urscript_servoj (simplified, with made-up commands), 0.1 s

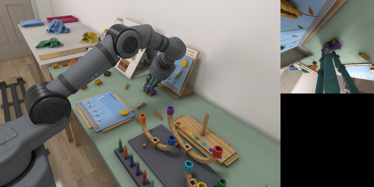R joints -21 21 55 61 12 81 -37, 689 215 770, 1 53 -85, -1 -85 -53, 28. Torso joints 573. Base. Camera 179 -456 1276, 47 69 -55, 83 -56 1
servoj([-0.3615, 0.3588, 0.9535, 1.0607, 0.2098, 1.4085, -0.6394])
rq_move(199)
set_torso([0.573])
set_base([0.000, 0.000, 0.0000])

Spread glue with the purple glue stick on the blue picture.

servoj([-0.3624, 0.3597, 0.9516, 1.0635, 0.2106, 1.4070, -0.6399])
rq_move(179)
